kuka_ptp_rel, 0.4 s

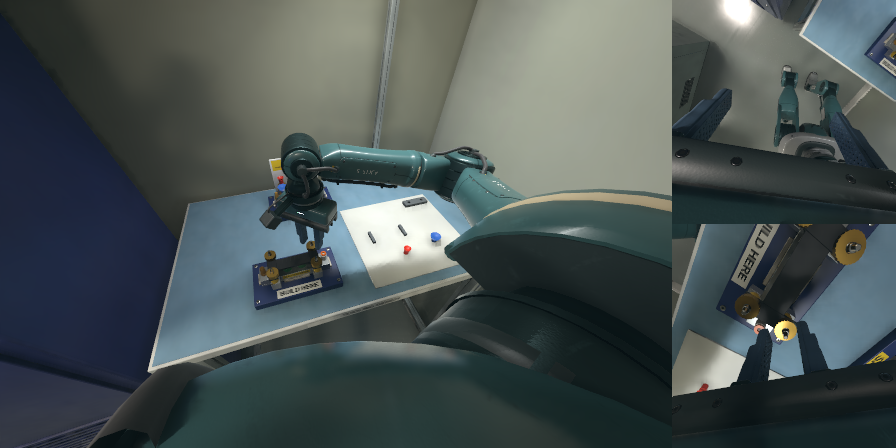R joints 65 47 -66 117 -103 102 124, 401 -186 87, 0 -1 -100, 86 51 0, 29. L joints 148 56 -109 121 -48 99 -116, 300 217 337, 0 0 -100, 0 -100 0, 110. Torso joints 453. Base. Head -34 46. Camera 96 -46 479, 58 -40 -71, -57 -82 0

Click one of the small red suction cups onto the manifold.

R: PTP_REL {A1 5.40, A2 3.71, A3 -1.57, A4 2.24, A5 5.29, A6 -0.02, A7 -6.14}
R: GRIP(28.2)
L: PTP_REL {A1 -0.05, A2 -0.02, A3 -0.03, A4 0.05, A5 -0.04, A6 -0.07, A7 0.03}
